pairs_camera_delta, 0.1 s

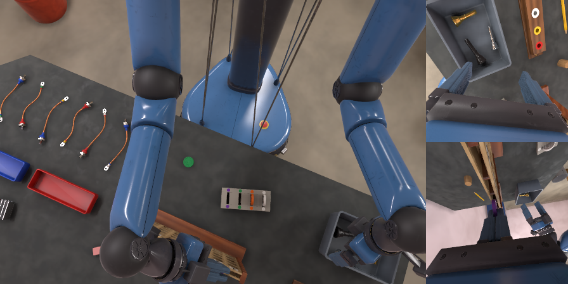R 15 262 580, 67 42 62, 39 -90 19, 5. L 325 243 679, -3 43 90, -79 54 -28, 94. Camera 855, 0 -21 -98

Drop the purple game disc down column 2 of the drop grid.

R: position x=+0 y=+0 z=+5 grip=-5 | L: position x=+0 y=+0 z=+0
